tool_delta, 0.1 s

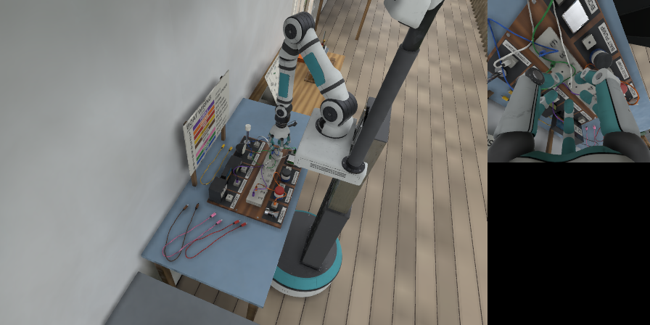R 237 1198 1172, 0 100 -3, -41 -2 -91, 41, tips 0 -29 147, 28 -9 146, 17 23 147, -17 23 146, -28 -9 147. Base. Camera 2196, 3 76 65, 100 -4 0

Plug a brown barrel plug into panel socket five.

R488529498501502481499t500500500i500500500m500500500r500500500l500500500
